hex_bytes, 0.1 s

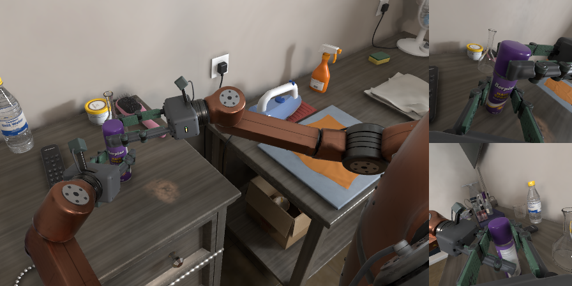R -204 513 612, -96 10 -28, -28 0 96, 46. L -210 587 613, 10 39 92, 99 0 -10, 45. Camera 657, 2 66 75, 100 -3 0

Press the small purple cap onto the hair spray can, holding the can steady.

800801800800800800BCC800800801800800800BDC
